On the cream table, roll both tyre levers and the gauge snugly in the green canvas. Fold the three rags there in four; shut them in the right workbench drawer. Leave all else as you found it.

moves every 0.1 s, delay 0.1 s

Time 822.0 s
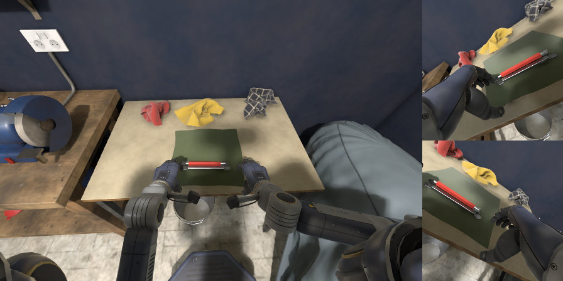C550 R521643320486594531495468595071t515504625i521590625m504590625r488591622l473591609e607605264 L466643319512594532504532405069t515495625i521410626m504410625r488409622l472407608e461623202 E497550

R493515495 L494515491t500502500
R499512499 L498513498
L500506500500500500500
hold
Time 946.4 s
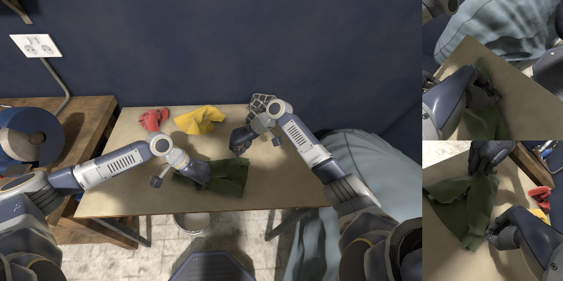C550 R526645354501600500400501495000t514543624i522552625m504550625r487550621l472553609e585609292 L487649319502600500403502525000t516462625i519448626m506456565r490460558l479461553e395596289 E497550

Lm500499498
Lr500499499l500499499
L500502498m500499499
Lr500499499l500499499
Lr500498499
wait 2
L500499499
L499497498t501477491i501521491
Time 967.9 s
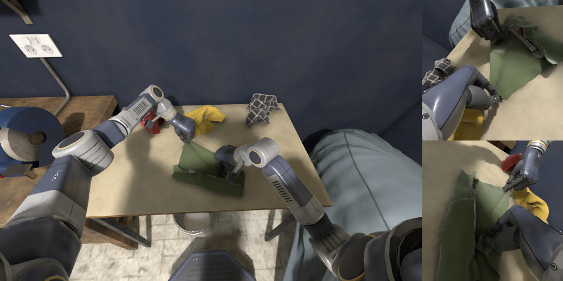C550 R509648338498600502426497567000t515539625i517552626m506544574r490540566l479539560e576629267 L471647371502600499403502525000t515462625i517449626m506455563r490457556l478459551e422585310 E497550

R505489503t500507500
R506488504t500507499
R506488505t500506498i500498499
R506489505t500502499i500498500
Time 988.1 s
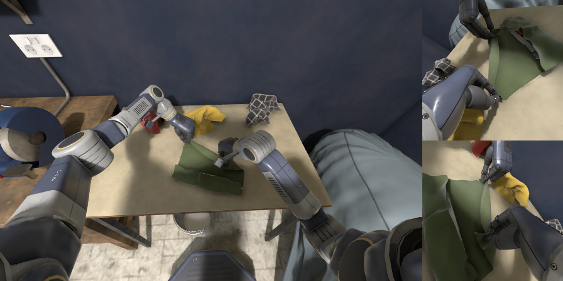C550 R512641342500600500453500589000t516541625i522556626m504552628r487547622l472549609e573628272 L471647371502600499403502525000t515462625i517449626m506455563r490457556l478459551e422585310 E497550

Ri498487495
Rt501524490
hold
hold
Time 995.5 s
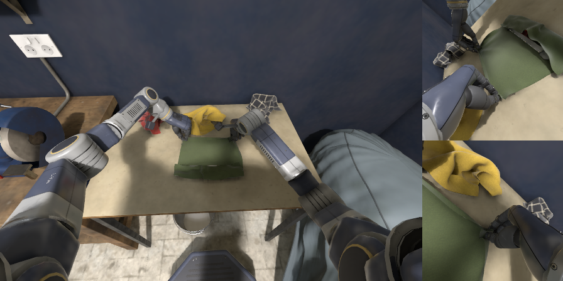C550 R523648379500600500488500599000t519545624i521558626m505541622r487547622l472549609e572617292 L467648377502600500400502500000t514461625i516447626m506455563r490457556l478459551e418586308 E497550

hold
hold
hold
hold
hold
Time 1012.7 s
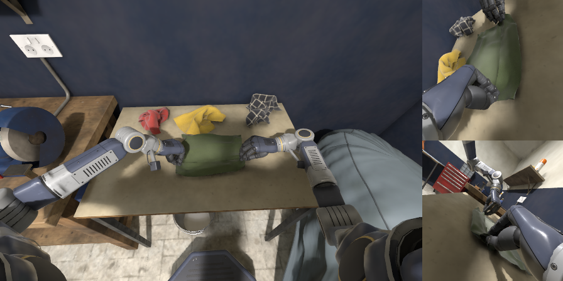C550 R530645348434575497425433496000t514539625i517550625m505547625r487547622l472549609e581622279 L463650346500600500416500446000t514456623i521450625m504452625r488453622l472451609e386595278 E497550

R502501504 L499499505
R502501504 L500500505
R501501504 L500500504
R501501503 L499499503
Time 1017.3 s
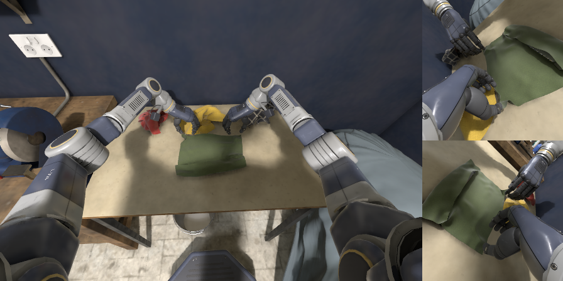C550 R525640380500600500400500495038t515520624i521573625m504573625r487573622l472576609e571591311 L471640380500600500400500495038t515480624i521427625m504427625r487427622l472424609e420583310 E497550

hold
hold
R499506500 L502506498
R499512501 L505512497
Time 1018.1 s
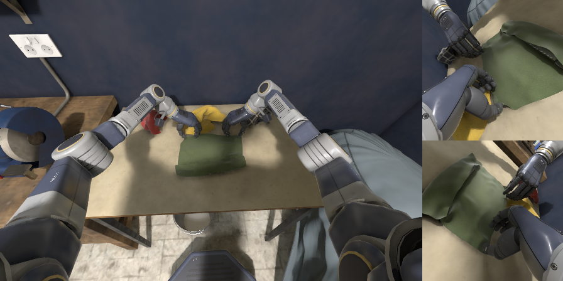C550 R525647381500600500400500495038t515520624i521573625m504573625r487573622l472576609e568592312 L474647379500600500400500495038t515480624i521427625m504427625r487427622l472424609e422586309 E497550

R500505498 L500505498
R500505498 L499505498
R500505498 L500505498
R499505499 L500505499
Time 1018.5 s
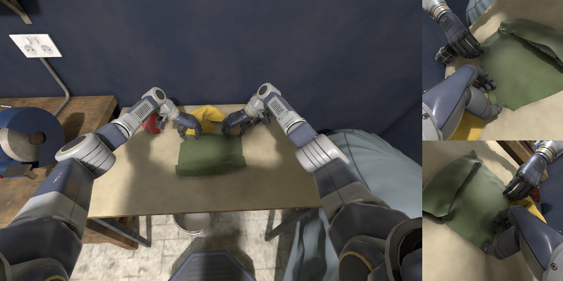C550 R525649381500600500400500495038t515520624i521573625m504573625r487573622l472576609e567593312 L474649379500600500400500495038t515480624i521427625m504427625r487427622l472424609e423587309 E497550

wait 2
Lt501500501i499499500
Ri501500500
Lm499498501
hold
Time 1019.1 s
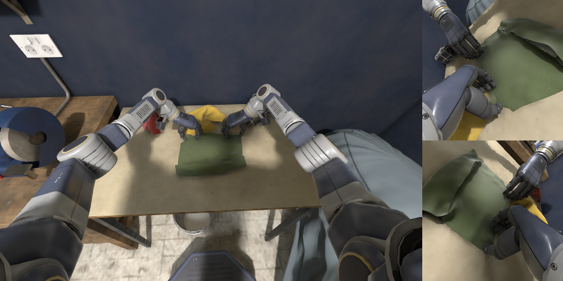C550 R524650381500600500400500495038t515520624i521573625m504573625r487573622l472576609e567593313 L474650380500600501400500495038t515479625i521427625m504427625r487427622l472424609e423587310 E497550

Ri500501500
Rt500505500i500495500m500496500r501495500l500495500 Lt500494500i500505500m500504500r500506500l500505500
Lm500505500
Rm500496500r500495500l500495500 Lt500494500r500506500l500505500
Rt500505500i500495500m500495500r500495500l500495500 Lt500494499i501505500m500505500r500506500l500505500
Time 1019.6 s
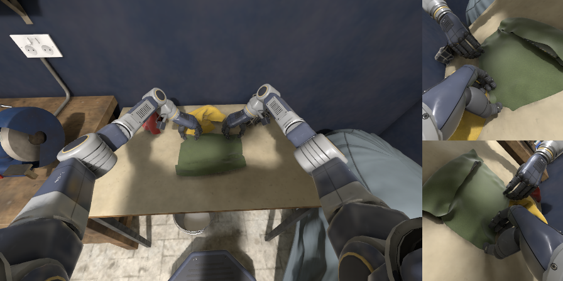C550 R524650382500600500400500495031t515523624i521570626m504570625r488569622l472571609e567593313 L474650380500600501400500495031t515476625i520431625m504430625r487432622l472429609e423587310 E497550

R501502498i500494500r500495500l500495500 Lt500494500m500505500r500506500l500505500
Rt500504500m500495500r500495500l500495500 L499502498t500494500i500505500m500505500r500506500l501505500
Rt500505500i500493499m500495500r500495500l500495500 Lt500495500i500505500m500505500r500506500l501505500
R502502498i500498499m500495500r500495500l500495500 Lt501494500i500505500m500506500r500506500l500505500
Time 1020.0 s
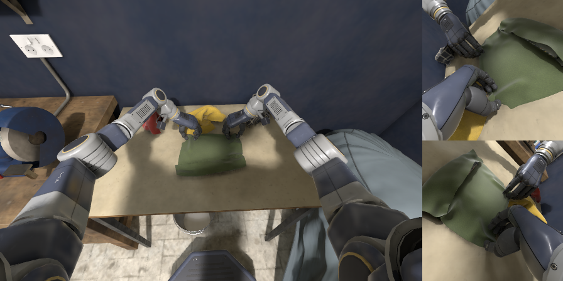C550 R524650381500600500400500495023t515528624i522568626m504565625r488563622l472566609e567593312 L474649379500600501400500495022t514471625i521436625m504433626r487439622l472435609e423588310 E497550

Rt500505500m500495500r500495500l500495500 L499503499t501494500i500505500r500506500l500505500
Rt500505500m500495500r500495500l500495500 Lt501494500i500505500m500500499r500506500l500505500
R500501499t500504500m500495500r500495500l500495500 Lt500494500i500505500m500498500r500506500l500505500
Rt500505500m500495500r500494500l501495500 Lt500493499i500505500r500506499l500505500
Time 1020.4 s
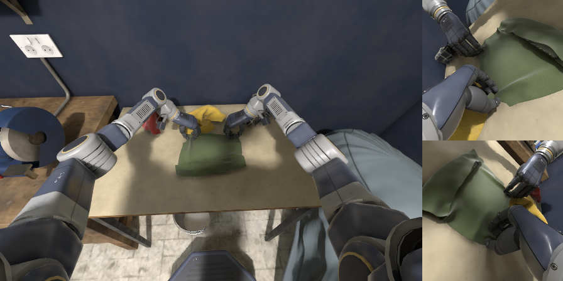C550 R524650382500600500400500495013t515534625i522566625m504558625r488556622l472558609e567593313 L474650380500600501400500495011t515465625i521443626m504435625r487447622l472442609e423587310 E497550

Rt500505500m500495500r500494500l501495500 Lt500493499i500505500r500506499l500505500
Rt500505500m500495500r500494500l500495500 L500502499t500493500i500506500l500505500
Rt500505500m500494500r500494500l500495500 Lt500494500i500506500l500505500
Rt500506500m500494500l500495500 Lt501493499i500507498l500505500
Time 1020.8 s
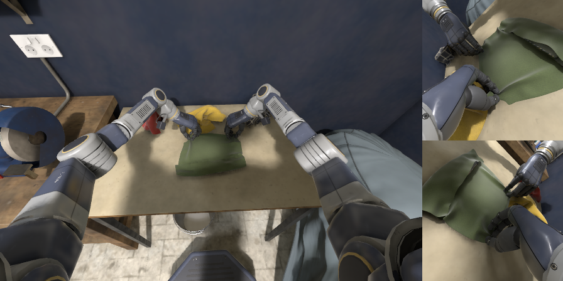C550 R524650382500600500400500495006t515538625i522566625m504553626r488550622l472553609e567593313 L474649380500600500400500495005t515461626i521447626m504435625r487453621l472447609e423587310 E497550

R500502498t500506500m500494500 L499503498t501494498i499505499m500502500r500496500l501499500
Rt500507499 Lt501490496i499507498m500503499
Rm501498499r500504500l500501500 Lt502485495i498509497m500504499
Rt500509497i499497500m501496498l500504500 Lt502485495l500499500
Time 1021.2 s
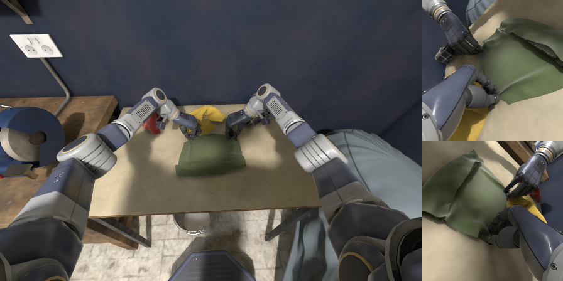C550 R524650382500600500400500495002t515540626i522566625m503550627r488547622l472549609e567593313 L474649379500600500400500495003t514460625i521448626m504436625r487450621l473448609e423588310 E497550

Rt500512495i499495499m501495497
R501502498t500514495i499495499 Lm500503499
Rt500512495 Li500509497
hold
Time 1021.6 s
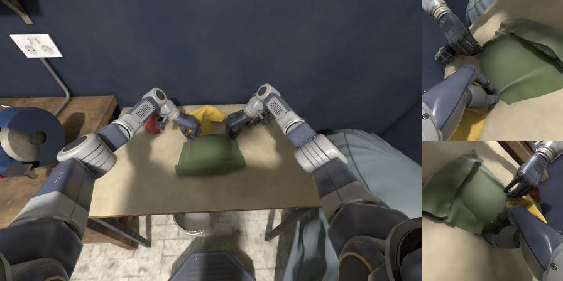C550 R524650381500600500400500495000t518545624i520563625m504550626r488551622l472553609e567593312 L474649379500600500400500495003t513460625i521448626m504437625r487449621l473447609e423588310 E497550

hold
R501502498
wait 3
L499503499
R501503498
hold
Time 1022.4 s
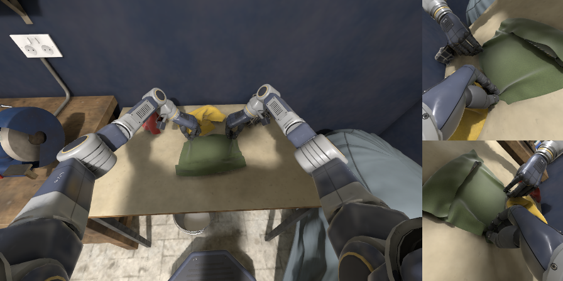C550 R524650381500600501400500495000t519548623i520563625m504549625r488551622l472553609e567593312 L474649380500600500400500495002t514460625i522449626m504437625r487449621l473447609e423587310 E497550

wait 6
L499502499
hold
L499503499
hold
hold
R502500498t498508497i500496499m500495498 L499501498t503483494i498510496
R503497498t499515493i500492497m500493497 L499499498t503476490i498513494m500504498
R503495497t499516493m501493497 L499497498t504475489i498514494m500505498
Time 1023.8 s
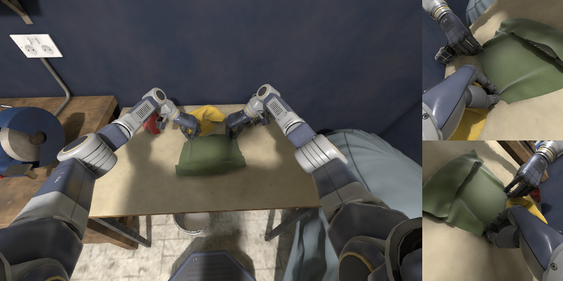C550 R524650381500600500400500495000t519548623i520563625m504549626r488551622l472553609e567593312 L474649379500600500400500495002t513459625i522448626m504438625r487449621l473447609e423587309 E497550

R502493497 L498494497t504476490
R502491496 L497491495
R502488495 L498489494
R502488494t498514493 L498488495
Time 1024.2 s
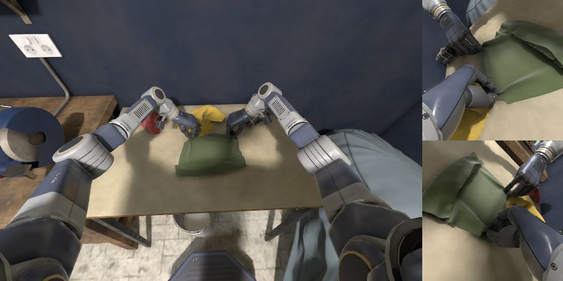C550 R525646380500600500400500495000t519551622i521565625m505548626r488551622l472553609e570593311 L473646378500600500400500495000t512454623i522447626m503438624r487449621l473447609e420587308 E497550

R503489495 L497489495
R502493496 L498493496
Ri500489497
hold
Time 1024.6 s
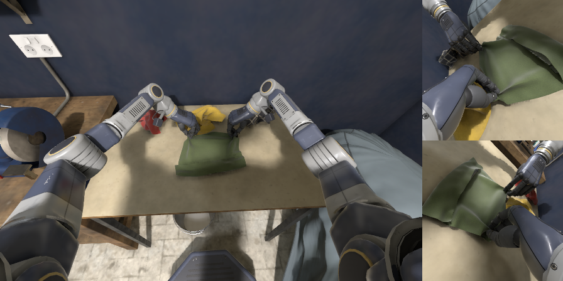C550 R525643379500600500400500495000t520551622i521566625m505547625r488551622l472553609e572594310 L473643377500600500400500495000t512453623i522446627m503437625r487449621l473447609e418586308 E497550

hold
R501498498 L499498498
R501490494 L499490493
R501483490 L499482488
R500479488 L498478485
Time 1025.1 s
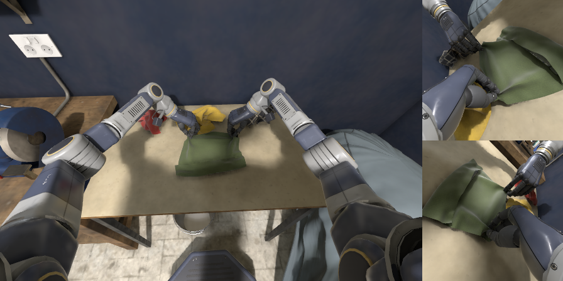C550 R525640377500600500400500495000t520552622i521566625m505547625r488551622l472553609e574594309 L473640375500600500400500495000t512453623i522446627m503437625r487449621l473447609e414586306 E497550

R499478487 L498478485e486492497
R499478487 L498478485
R500479487 L498479485499501500500
R500483484e510499496 L499482482
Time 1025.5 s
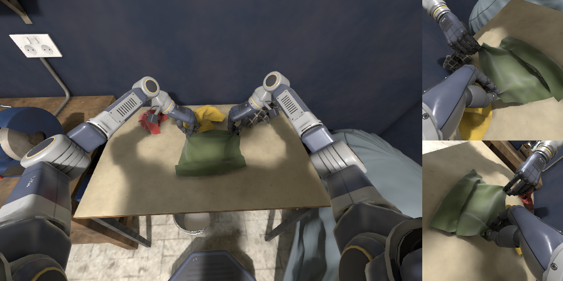C550 R525630372500600500400500495000t520552622i521566625m505547625r488551622l472553609e578594307 L472630368500600500400500495000t512453623i522446627m503437625r487449621l473447609e408583304 E497550

R500486480e512501493 L499486479
R501488479 L499488478
R501488479 L499488478
R501489479 L499488478
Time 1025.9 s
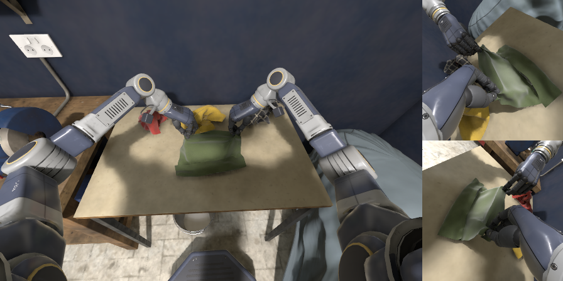C550 R525625364500600500400500495000t520552622i521566625m505547625r488551622l472553609e583596303 L472625361500600500400500496000t512453623i522446627m503437625r487449621l473447609e401583300 E497550

R501489479 L499489478
R500492479 L499492477e488498491
R500496478 L499496477
R501498478 L499498478
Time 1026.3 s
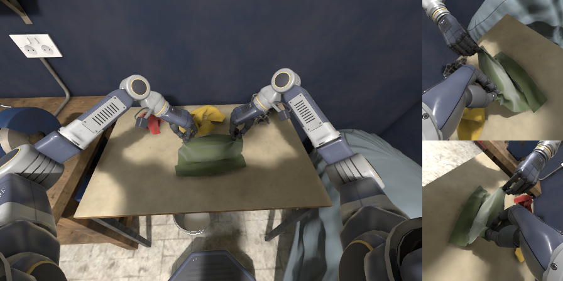C550 R524621354500600500400500495000t520552622i521566625m505547625r488551622l472553609e586599299 L472621350500600500400500496000t512453623i522446627m503437625r487449621l473447609e396583296 E497550

R501499479 L499499478
R501499479 L499499478
R500499479 L499499478
R500503479e506507489 L499503478e491502490
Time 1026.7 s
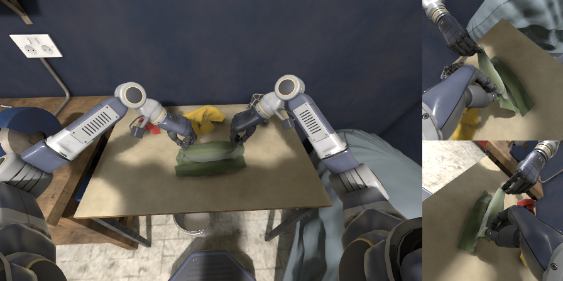C550 R524621347500600500400500495000t520552622i521566625m505547625r488551622l472553609e589604294 L472621343500600500400500495000t512453623i522446627m503437625r487449621l473447609e392585291 E497550

R501508479 L499508477
R501510479 L499510477
R501510478 L499510478
R501510478 L499510478
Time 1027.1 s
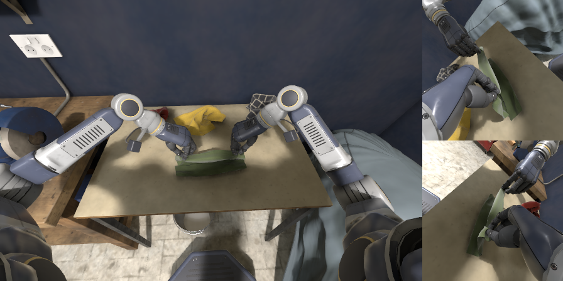C550 R524625338500600500400500495000t520552622i521566625m505547625r488551622l472553609e590609287 L472624333500600500400500495000t512452623i522446627m503437625r487449621l473447609e388588285 E497550

R500511479 L499511478
R501512483 L499513482
R502514486 L500514486e496506491
R502515488 L500515488
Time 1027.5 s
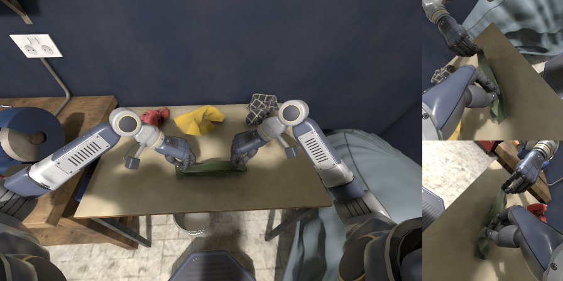C550 R524630330500600500400500495000t520552622i521566625m505547625r488551622l472553609e590614281 L472630325500600500400500495000t512452623i522446627m503437625r487449621l473447609e386592280 E497550

R501515488 L500515488
R501515488 L500515487
R501515488e500507486 L500515488
R502513490 L500513490
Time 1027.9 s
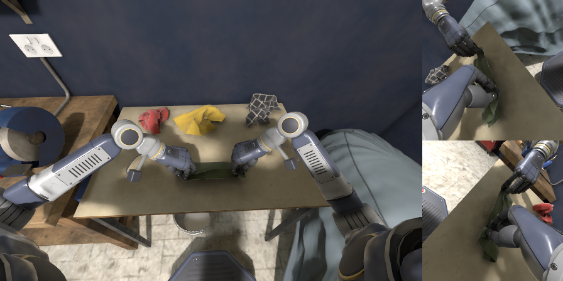C550 R524637325500600500400500495000t520552622i521566625m505547625r488551622l472553609e589619274 L472637320500600500400500495000t512452623i522446627m503437625r487449621l473447609e385596276 E497550

R502511492 L500511491
R502510493 L499510492
R501510492 L499510493
R501510492 L500510493
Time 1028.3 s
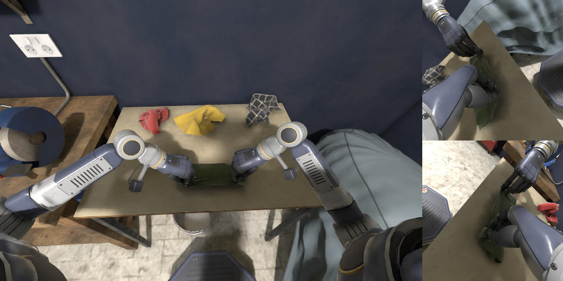C550 R525641323500600500400500495000t520552622i521566625m505547625r488551622l472553609e588621269 L472641317500600500400500495000t512452623i522446627m503437625r487449621l473447609e385598273 E497550

R502509493 L500510492
R501508495 L499508494
R501507496 L499506496
R501506497 L499506497
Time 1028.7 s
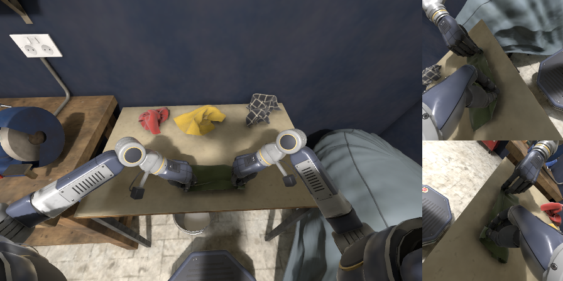C550 R524645320500600500400500495000t520552622i521566625m505547625r488551622l472553609e587624265 L472645315500600500400500495000t512452623i522446627m503437625r487449621l473447609e385600271 E497550

R501506498 L500506498
R501506498 L500506498e500499500
R501505498 L499505497
R501503498 L499503498
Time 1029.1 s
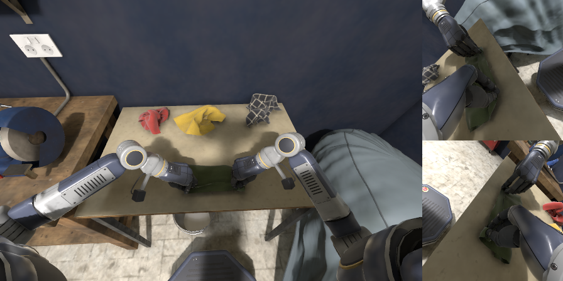C550 R525648320500600500400500495000t520552621i521566625m505546625r488551622l472553609e586625264 L472648315500600500400500495000t512452623i522446627m503437625r487449621l473447609e385601270 E497550

hold
hold
L499500499
hold
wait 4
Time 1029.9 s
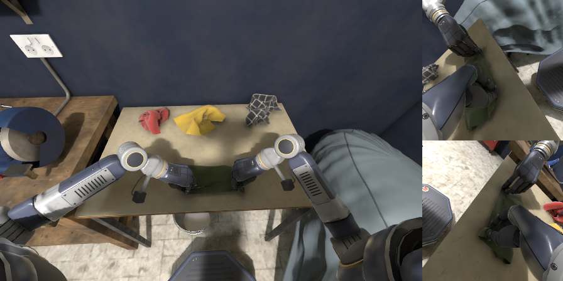C550 R525648320500600500400500495000t520552621i521566625m505546625r488551622l472553609e586625263 L472648315500600500400500495000t512452623i522446627m503437625r487449621l473447609e385601270 E497550

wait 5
Rt497506496i500491497m500499498r500503500l500503500 Lt505488495i498512496m501503499r500497501l499497500
R501501499t496490501i500497499m499511500r500511500l498510501 L499501499t504505500i499499499m501498500r500490501l500493500
Rt495475503i500503500m499518501r500515500l499516500 Lt503520502i499488500m500493501r500483501l499487500
Rt495472503i500505501m499522502l501512500 Lt504523501i499483499m500493501r501487500l500484500
Rt497475502i500506501m500519500r500509499l501508499 Lt502521501i499483498m500494501r500491499
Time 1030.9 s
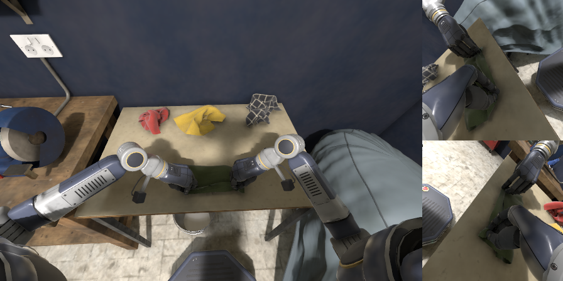C550 R525648320500600500400500495017t516533624i521568625m504562625r488564622l471567610e586625263 L472648315500600500400500496018t515468624i521438627m504432625r487434622l472435609e385601270 E497550

Rt499489500m500514499r500506500l501506499 Lt501510500i500491498m500498500r500495499l501492500
Rt500497500i500501500m500504500 Lt500503500i500497500
Rt500501500m500499501
Rm500496501r500501500l500501500
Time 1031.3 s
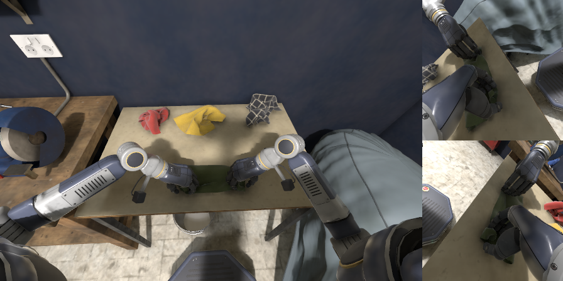C550 R525648320500600500400500495034t515522624i521571626m504573625r487570622l472573609e586625263 L472648315500600500400500496033t515477624i521429626m504430625r487429621l473427609e385601270 E497550

R500500499 L500500498t500499500i500501500
hold
hold
R500500497 L501500497
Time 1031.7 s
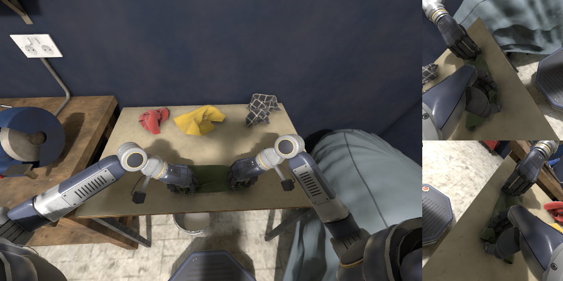C550 R525648320500600500400500495033t515523624i521571626m504570626r487571622l472573609e586625263 L472648314500600500400500496032t515477624i521430626m504430625r487429621l473427609e385601269 E497550

R501500494 L500500494
R501499492 L500499491
R501498491 L500499490
R502499491 L500499491
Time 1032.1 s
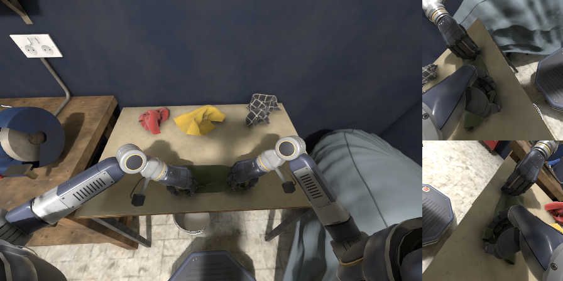C550 R525648317500600500400500495033t515523624i521571626m504570626r487571622l472573609e585626260 L472648312500600500400500496032t515477624i521430626m504430625r487429621l473427609e384601267 E497550

R502499491 L500498492
R502494492 L499494492
R503487494 L498488493
R504483495 L498483494
